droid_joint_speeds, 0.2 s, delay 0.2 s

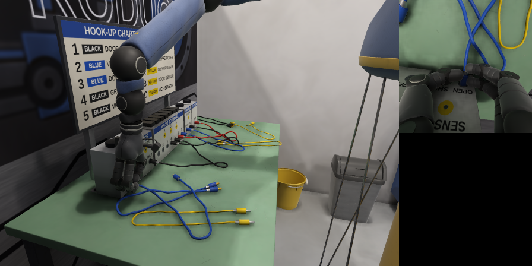R joints 83 16 -118 75 -58 -4 76, 857 -60 886, 9 -2 -100, 26 97 0, 3, tips 0 -16 158, 15 8 161, -15 12 160. Torso joints 939. Base. Camera 673 595 1287, -3 -94 -33, -100 3 0

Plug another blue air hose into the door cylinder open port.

[0.00, 0.01, 0.01, 0.05, -0.01, -0.03, 0.03, 1.00, 0.000, 0.000, 0.000, 0.000, 0.000, 0.000, 0.000, 0.000, 0.000, 0.000, 0.000, 0.000, 0.00]
